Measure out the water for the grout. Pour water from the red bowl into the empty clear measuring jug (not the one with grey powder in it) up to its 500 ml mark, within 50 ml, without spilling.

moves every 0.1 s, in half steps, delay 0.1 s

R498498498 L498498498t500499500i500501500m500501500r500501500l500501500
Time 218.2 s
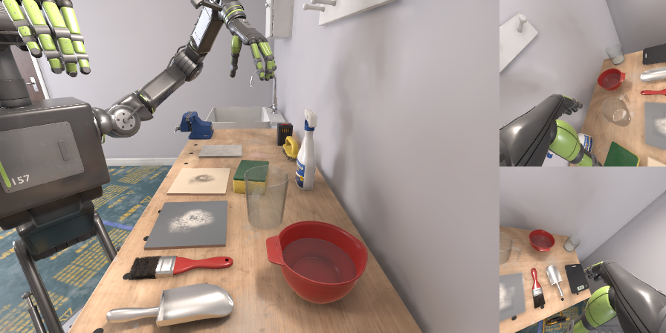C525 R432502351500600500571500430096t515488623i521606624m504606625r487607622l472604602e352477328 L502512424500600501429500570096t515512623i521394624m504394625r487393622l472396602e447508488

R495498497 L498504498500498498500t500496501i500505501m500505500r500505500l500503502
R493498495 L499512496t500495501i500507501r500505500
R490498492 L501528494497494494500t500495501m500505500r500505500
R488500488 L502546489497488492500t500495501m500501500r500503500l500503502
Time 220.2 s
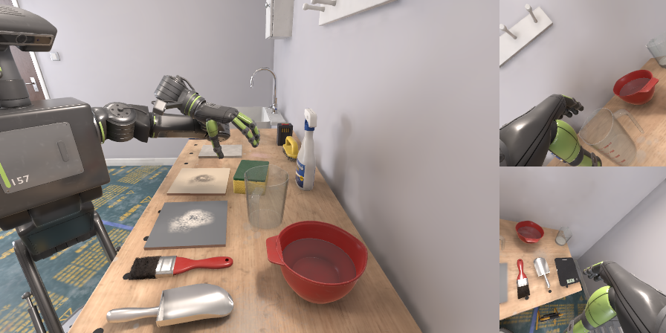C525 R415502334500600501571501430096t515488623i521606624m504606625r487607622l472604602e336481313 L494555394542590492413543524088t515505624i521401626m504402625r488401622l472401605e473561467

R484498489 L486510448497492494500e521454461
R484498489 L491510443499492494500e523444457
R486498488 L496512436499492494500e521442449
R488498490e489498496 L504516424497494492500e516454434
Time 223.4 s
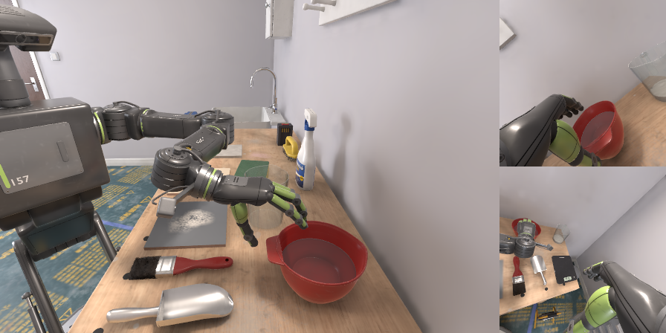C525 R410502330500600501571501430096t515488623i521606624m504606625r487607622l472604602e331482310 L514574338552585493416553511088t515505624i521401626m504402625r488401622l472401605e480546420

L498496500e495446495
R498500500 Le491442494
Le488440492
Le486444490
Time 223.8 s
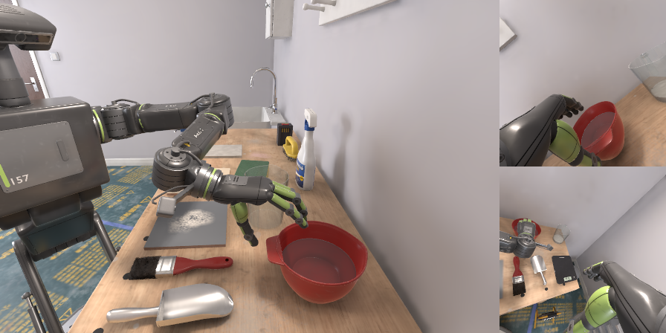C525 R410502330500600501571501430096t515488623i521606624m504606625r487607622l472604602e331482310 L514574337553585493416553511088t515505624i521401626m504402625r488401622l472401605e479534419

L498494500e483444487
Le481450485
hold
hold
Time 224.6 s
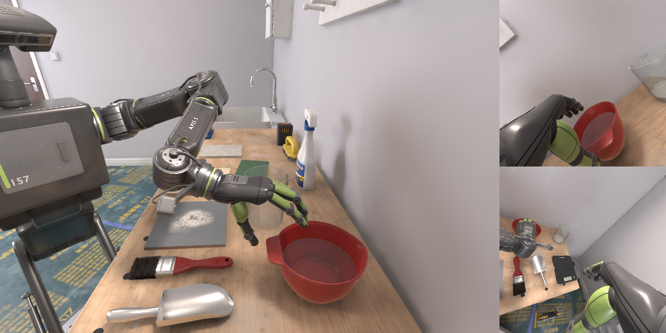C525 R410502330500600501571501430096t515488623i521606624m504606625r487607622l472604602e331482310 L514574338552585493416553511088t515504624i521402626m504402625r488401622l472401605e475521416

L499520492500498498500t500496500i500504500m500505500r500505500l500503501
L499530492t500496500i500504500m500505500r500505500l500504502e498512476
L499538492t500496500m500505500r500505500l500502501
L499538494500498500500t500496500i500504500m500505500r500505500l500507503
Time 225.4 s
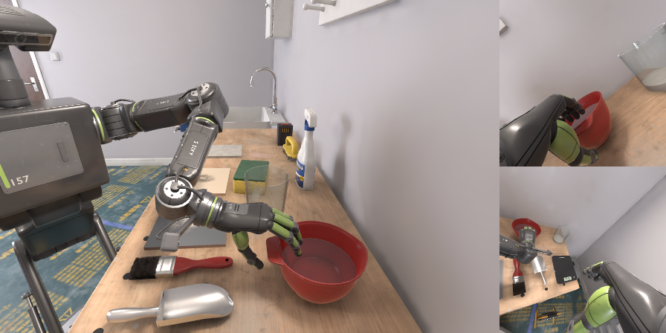C525 R410502330500600501571501430096t515488623i521606624m504606625r487607622l472604602e331482310 L514588335553585494416553510065t515493625i521412626m504415625r488415621l473413610e475528410

L498506500t500496500m500505500r500505500l500500499
Lt500496500i500504500m500505500r500505500l499498498
Lt500496500i500504500m500505500r500505500l499497498
Lt500496500i500504500m500505500r500505500
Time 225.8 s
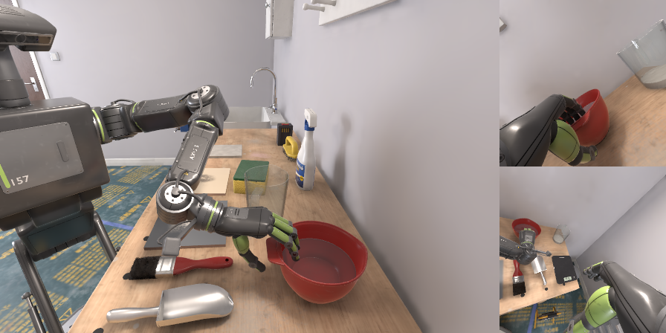C525 R410502330500600501571501430096t515488623i521606624m504606625r487607622l472604602e331482310 L514590335553585494416553510056t515489625i521416626m504420625r488420622l473416611e475530410

Lt500496500i500504500m500505500r500505500l500503499
Lt500496500i500505500m500505500r500505500l500505500
Lt500496500i500505500m500505500r500505500l500506500
Lt500496500i500506500m500505500r500505500l500506500
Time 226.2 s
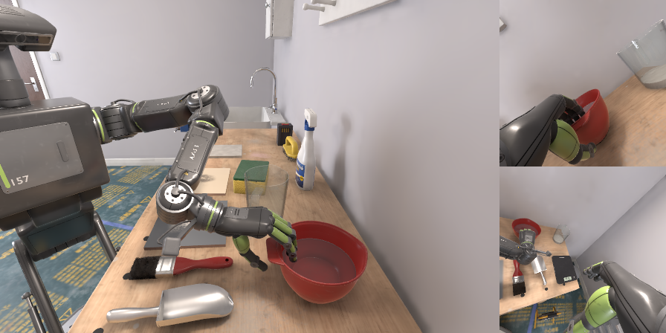C525 R410502330500600501571501430096t515488623i521606624m504606625r487607622l472604602e331482310 L514589335553585494416553510046t515485625i521421626m504427625r488426622l473418609e475530410

Lt500496500i500506500m500505500r500505500l500506500
Lt500496500i500506500m500505500r500505500l500506500
Lt500495500i500506500m500505500r500505500l500506500
Lt500495500i500506500m500505500r500505500l500505500
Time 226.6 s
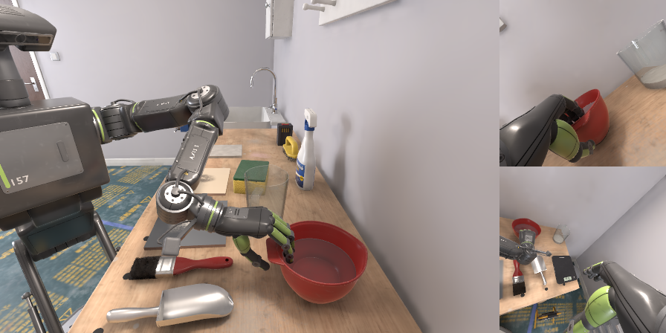C525 R410502330500600501571501430096t515488623i521606624m504606625r487607622l472604602e331482310 L514589335553585494416553510034t515480625i521429626m504433625r488433622l473426609e475530410

Lt500495500i500506500m500505500r500505500l500505500
Lt500495500i500506500m500505500r500505500l500505500
Lt499495500i500507500m500505500r500505500l500505500
Lt499494500i500501500m500505500r500505500l500499500
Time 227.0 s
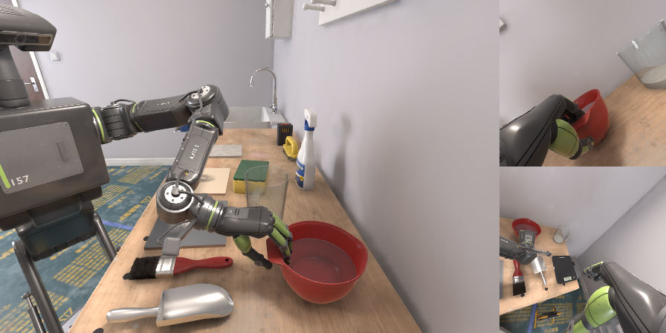C525 R410502330500600501571501430096t515488623i521606624m504606625r487607622l472604602e331482310 L514589335553585494416553510020t516473625i521436626m504440625r488440622l472433609e475530410

Lt500494500i500500499m500505500r500505500
L496498501t500494500m500505500r500501500l500498500
Lt500494500m500501500r500500499
Lt500494500m500500499
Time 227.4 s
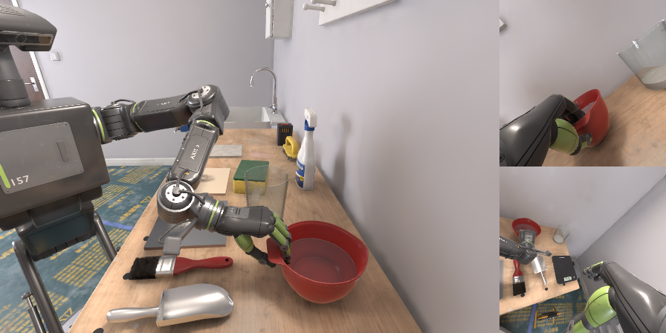C525 R410502330500600501571501430096t515488623i521606624m504606625r487607622l472604602e331482310 L515589335553585494416553510011t515466625i521437625m504444627r487441623l472431609e476530410

Lt500494500
Lt500494500
Lt500497499m500502499
Lt501493497i500504499m500504498r500502499
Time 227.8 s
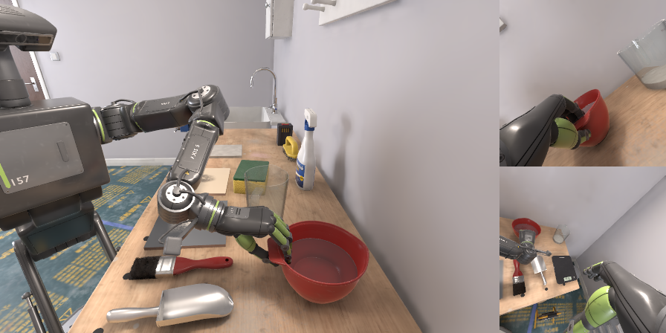C525 R410502330500600501571501430096t515488623i521606624m504606625r487607622l472604602e331482310 L515589335553585494416553510005t515459625i521436625m504442626r487440622l472431609e476530410

Lt502484493i500510497m500507497r500503499l500501500
Lt503476488i499515495m500509496r501504498
Lm500510495r501505498l500502500
hold
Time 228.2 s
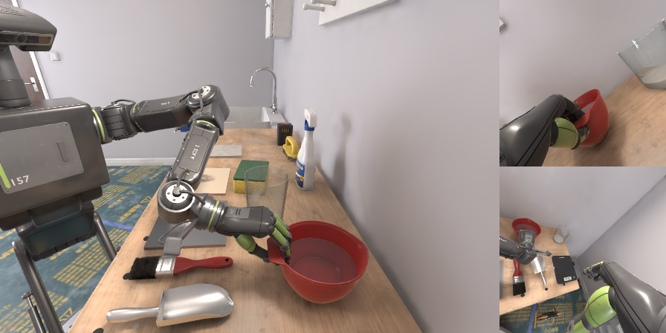C525 R410502330500600501571501430096t515488623i521606624m504606625r487607622l472604602e331482310 L515589335553585494416553510000t516454622i521439625m504444625r487441622l472432609e476530410

hold
L507496503t502483492i500510497m501507497r500503499
L515496503t501494497i500504499m501503499r500501500
L515498505t500501500i500499500m500499500r500498500l500499500
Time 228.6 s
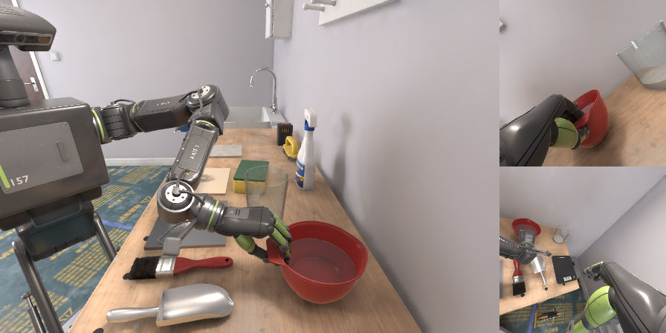C525 R410502330500600501571501430096t515488623i521606624m504606625r487607622l472604602e331482310 L515589335553585494416553510000t516455622i520439624m503444625r488442621l472433609e476530410

Lt500502500i500497500m500496500r500496500l500496500
Lt500503500i500494500m499494500r500494500l500494500
Lt499514500i500490500m500489500r500492500l500492500
Lt499517501i500495501l500498500
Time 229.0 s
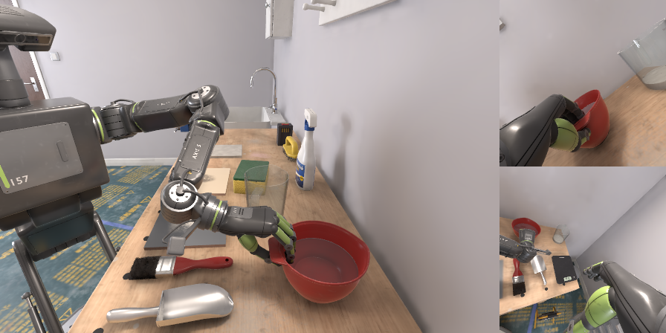C525 R410502330500600501571501430096t515488623i521606624m504606625r487607622l472604602e331482310 L516589335553585494416553510005t516459623i520436624m503441625r488438621l473430609e476530411

Lt499516501i501500501l500503500
Lt499499501m501505500r500504500l500505500
Lt500496501i501505500m501505500r500504500l500505500
L498496500i500505500m500505500r500504500l500505500
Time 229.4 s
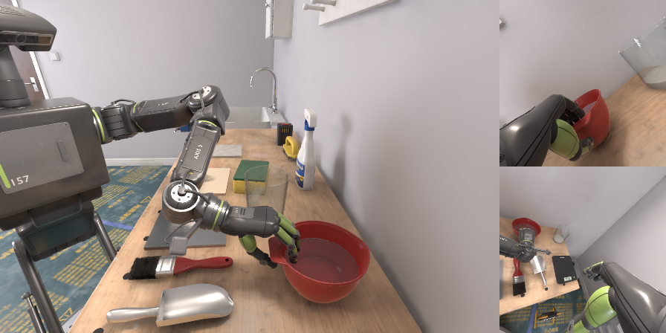C525 R410502330500600501571501430096t515488623i521606624m504606625r487607622l472604602e331482310 L517589336553585494416553510026t515474624i521432625m504434625r488433621l473429609e476530411

Lt500496500i500505500m500505500r500504500l500505500
Lt500495500i500505500r500504500l500505500
Lt500495500i500506500m500505500r500504500l500505500
Lt500495500i500506500m500505500r500504500l500505500
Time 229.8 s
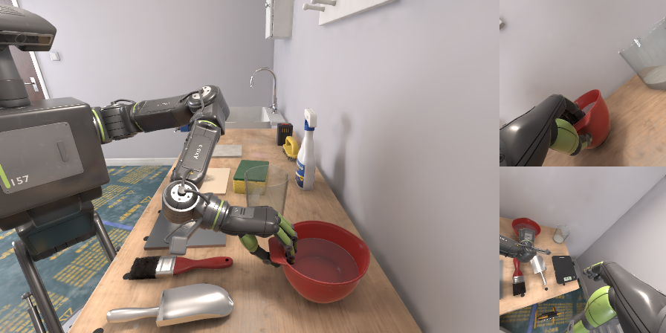C525 R410502330500600501571501430096t515488623i521606624m504606625r487607622l472604602e331482310 L517589336553585494416553510011t515466625i521439626m504441625r488440621l473436609e476530411

Lt500495500i500506500m500505500r500504500l500505500
Lt500495500i500501500m500505500r500504500l500500499
Lt500495498i499504498m500501499r500507500l500501500
Lt501484494i499511496m500502498l500502500
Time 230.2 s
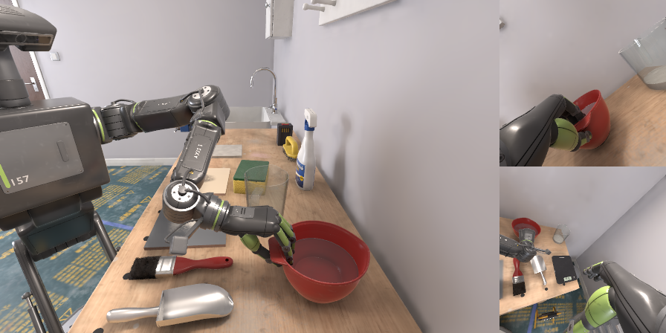C525 R410502330500600501571501430096t515488623i521606624m504606625r487607622l472604602e331482310 L517589335552585494416553510004t515463625i521442626m504447625r488445621l472438609e476530411

Lt503475488i499516494m501504497l500502500
Lt503472486i499516493m501506497r501505498l500504499
Lt503473487
Li499515494r501505497
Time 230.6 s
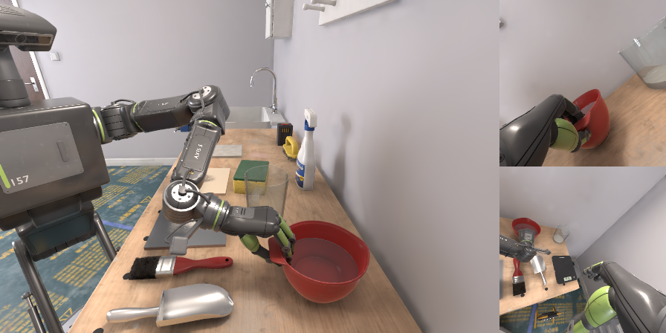C525 R410502330500600501571501430096t515488623i521606624m504606625r487607622l472604602e331482310 L517590336552585494415552510000t516460624i521445625m505449624r488447622l472439609e476530411

hold
Ll501503499
hold
hold
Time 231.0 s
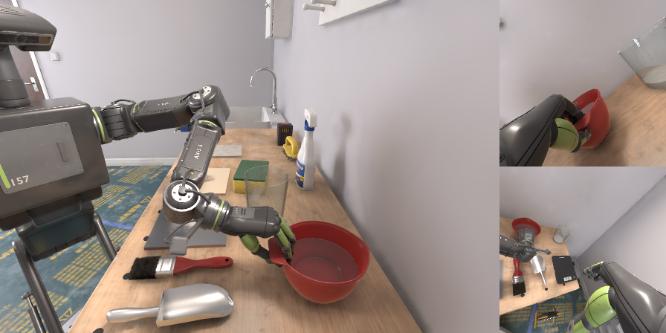C525 R410502330500600501571501430096t515488623i521606624m504606625r487607622l472604602e331482310 L517590335552585494415552510000t516460624i522445625m505449624r488448621l473440609e476530411

L496494503499500496500
L496490501499500494500
L496484501499500492500
L494478501498500488500
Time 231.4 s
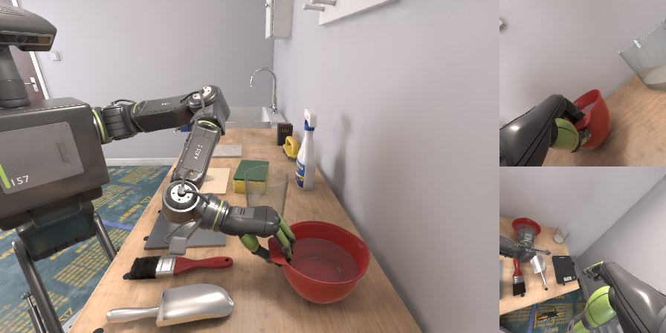C525 R410502330500600501571501430096t515488623i521606624m504606625r487607622l472604602e331482310 L517589335553584494416554510000t516461624i522445625m505449624r488448621l473440609e476530411

L494472501497498486500
L494470501499498486500t501472487m500502499r500503499l500501500
L496472499499500484500e499502496
L496472501499500484500e502508498
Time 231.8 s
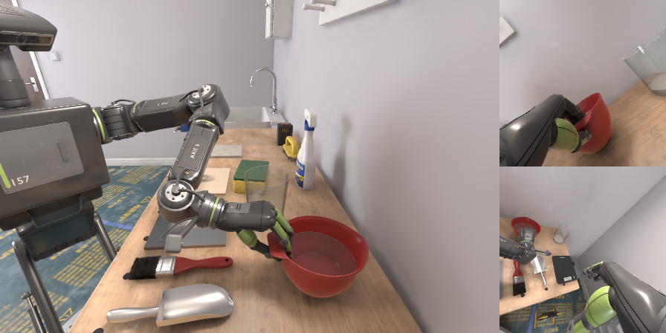C525 R410502330500600501571501430096t515488623i521606624m504606625r487607622l472604602e331482310 L517585336560580493421560509000t517462624i522444625m505450623r488449621l473440609e476529411

L496478501
L496482501499500492500
hold
L494492501501500494500
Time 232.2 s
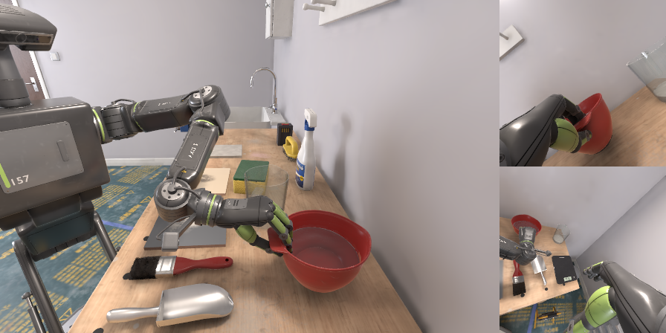C525 R411502330500600501571501430096t515488623i521606624m504606625r487607622l472604602e331482310 L517582335563577492423564509001t516462624i522444625m505450624r487449621l473439609e476530411

hold
hold
L496492501501500494500
Lt500471487r501504498
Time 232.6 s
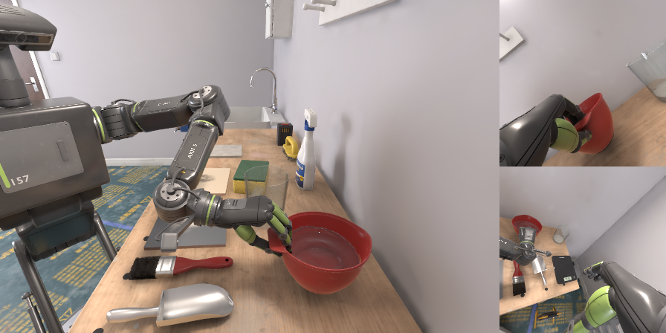C525 R410502330500600501571501430096t515488623i521606624m504606625r487607622l472604602e331482310 L517582335564576492424564509001t517463624i522443626m505450623r488449621l473440609e476530411

hold
hold
hold
hold
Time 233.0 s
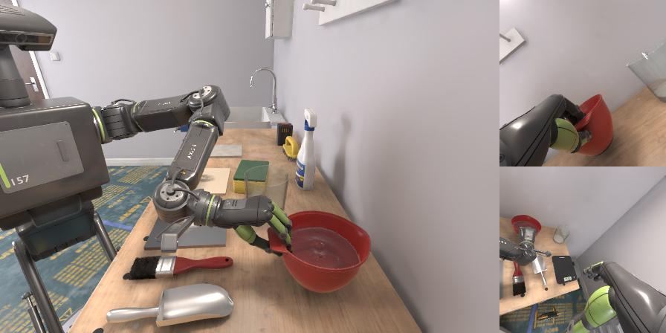C525 R410502330500600501571501430096t515488623i521606624m504606625r487607622l472604602e331482310 L517582336565576493425565509002t516463624i522443626m505450623r488449621l473439609e476530411

hold
hold
L496494501
hold
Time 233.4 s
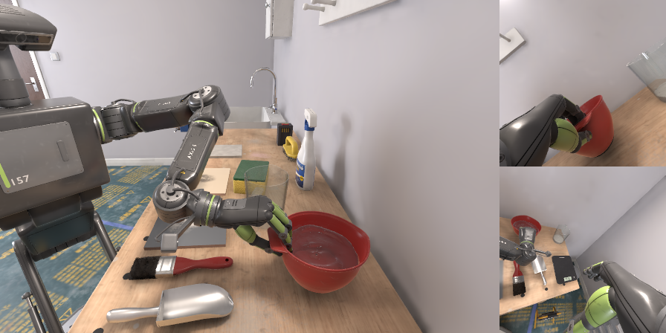C525 R410502330500600501571501430096t515488623i521606624m504606625r487607622l472604602e331482310 L517582336565576493425565509002t516464625i522443626m505450623r488449621l473439609e476530411

Lt500470486m499501500l501502499
hold
hold
L496492501499500494500r500502499l499500500
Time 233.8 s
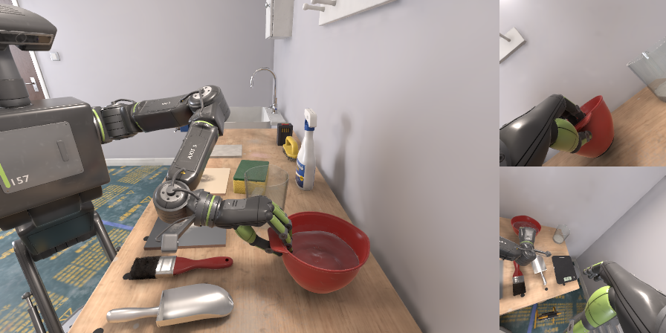C525 R410502330500600501571501430096t515488623i521606624m504606625r487607622l472604602e331482310 L517582336565576493425565509002t516464625i522443626m504450624r488449621l474439609e476530411

hold
hold
L496492501501500496500
hold
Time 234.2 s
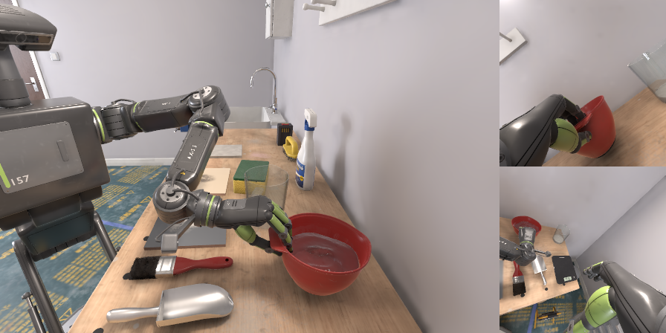C525 R410502330500600501571501430096t515488623i521606624m504606625r487607622l472604602e331482310 L517582336565575492425566509003t515464625i522443626m504450624r488448621l473438609e476530411

hold
Lr501505498l501503499
hold
hold
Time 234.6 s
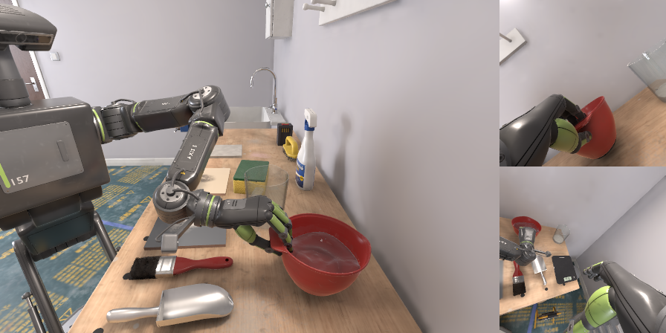C525 R410502330500600501571501430096t515488623i521606624m504606625r487607622l472604602e331482310 L517582336565575493425566509003t515464625i522443626m504450624r488448622l473438609e476530411

L496494501l500501500
hold
hold
hold
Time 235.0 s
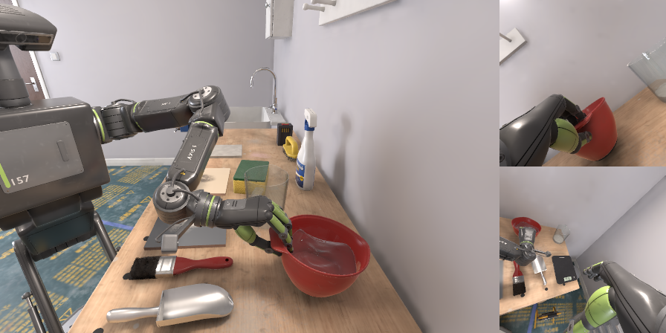C525 R410502330500600501571501430096t515488623i521606624m504606625r487607622l472604602e331482310 L517582336565575492425566509004t515465625i522443626m504450624r488448622l474437609e476530411

hold
hold
hold
hold
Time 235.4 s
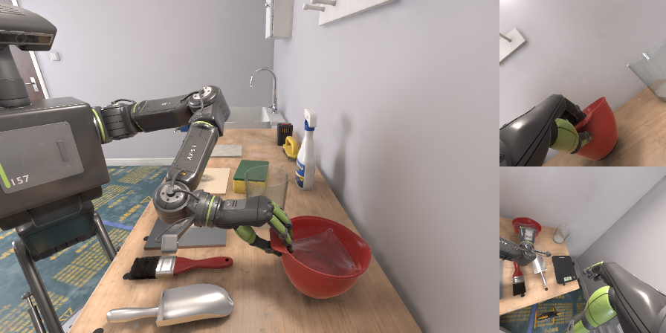C525 R410502330500600501571501430096t515488623i521606624m504606625r487607622l472604602e331482310 L517582336565575492425566509004t515465625i522442626m504450624r488448622l474437609e476530411

hold
hold
hold
hold
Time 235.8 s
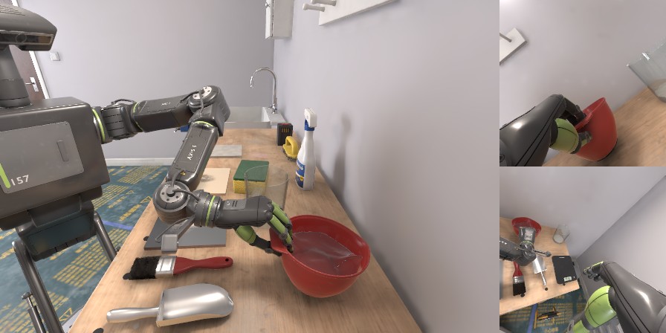C525 R410502330500600501571501430096t515488623i521606624m504606625r487607622l472604602e331482310 L517582336565575492425566509004t515465625i522443626m504449624r488448622l474437609e476530411

hold
hold
hold
Lt502468486m501501499r501506497l499501500
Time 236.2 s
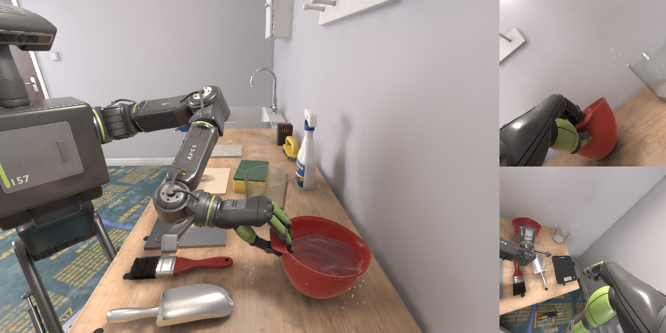C525 R410502330500600501571501430096t515488623i521606624m504606625r487607622l472604602e331482310 L517582336565575492425566509004t515465625i522443626m504449624r488448622l474437609e476530411

hold
hold
hold
Lr500504498l500502499
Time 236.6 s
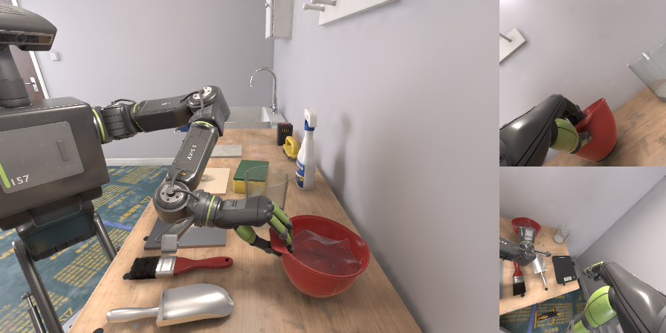C525 R410502330500600501571501430096t515488623i521606624m504606625r487607622l472604602e331482310 L517582336565575492425566509004t515465625i522443626m505449624r488448622l473437609e476530411

hold
hold
hold
hold
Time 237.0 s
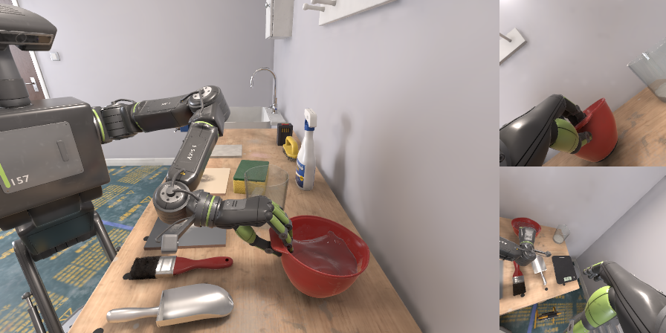C525 R410502330500600501571501430096t515488623i521606624m504606625r487607622l472604602e331482310 L517582336565575492425566509005t515465625i522442626m505449624r487448622l473438609e476530411

Lr501505497l501501500
hold
hold
hold
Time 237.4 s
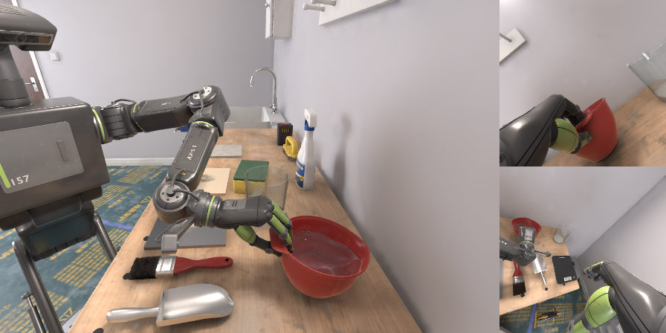C525 R410502330500600501571501430096t515488623i521606624m504606625r487607622l472604602e331482310 L517582336565575492425566509005t515465625i522442626m505449624r487448621l473437609e476530411

hold
hold
hold
hold
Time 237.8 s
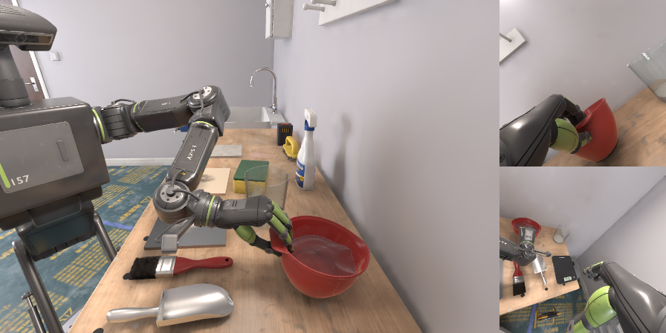C525 R410502330500600501571501430096t515488623i521606624m504606625r487607622l472604602e331482310 L517582336565575492425566509005t515465625i522442626m505449624r487448621l473437609e476530411

hold
hold
hold
hold
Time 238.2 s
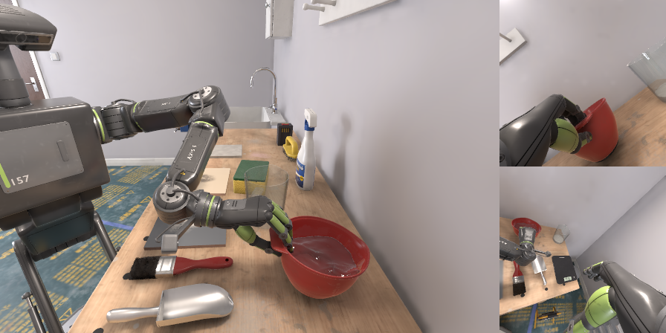C525 R410502330500600501571501430096t515488623i521606624m504606625r487607622l472604602e331482310 L517582336565575492425566509005t515465625i522442626m505449624r487448621l473438609e476530411

hold
hold
hold
hold
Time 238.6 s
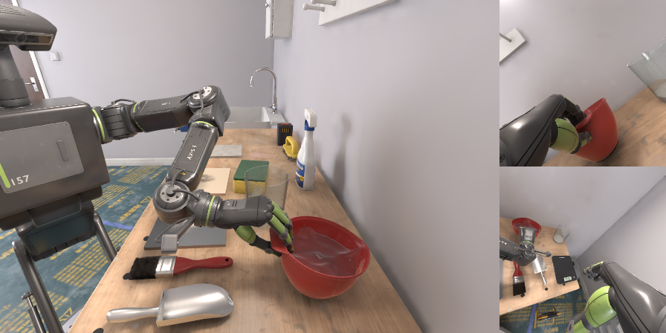C525 R410502330500600501571501430096t515488623i521606624m504606625r487607622l472604602e331482310 L517582336565575492425566509005t515465625i522442626m505449624r488448621l474438609e476530411

hold
hold
hold
hold
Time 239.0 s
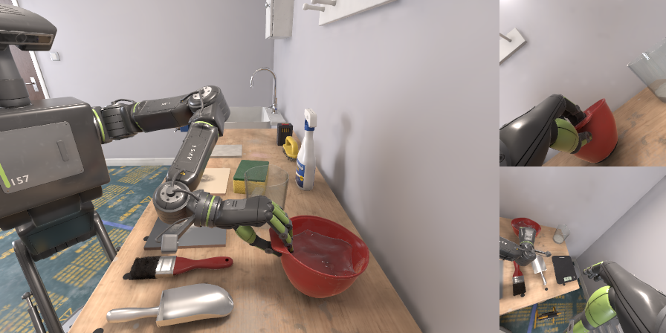C525 R410502330500600501571501430096t515488623i521606624m504606625r487607622l472604602e331482310 L517582336565575492425566509005t516466625i522442626m505449624r487448621l474438609e476530411

hold
hold
hold
hold
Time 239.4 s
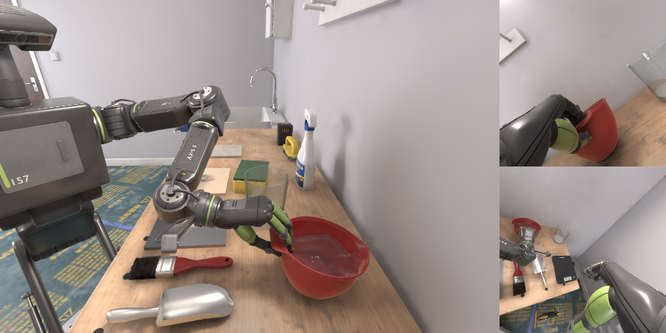C525 R410502330500600501571501430096t515488623i521606624m504606625r487607622l472604602e331482310 L517582336565575492425566509005t515465625i522442626m505449624r487448621l474438609e476530411

Lt503467485i497519492r501504498l501500500
hold
L496492501l499500500
L496490501i502518493
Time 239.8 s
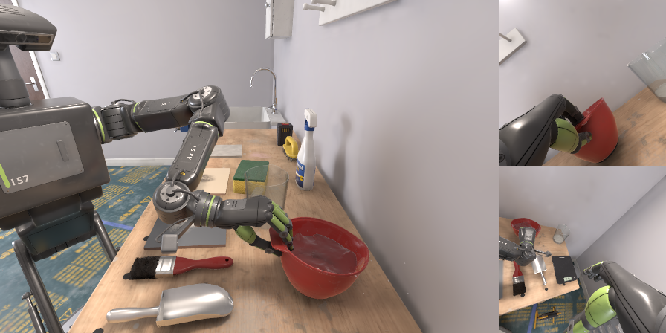C525 R410502330500600501571501430096t515488623i521606624m504606625r487607622l472604602e331482310 L517582336565575492425566509005t515465625i517442626m505449624r488448621l474438609e476530411

L496486501
L496480499501498496500
L496476499
L494470499499498496500
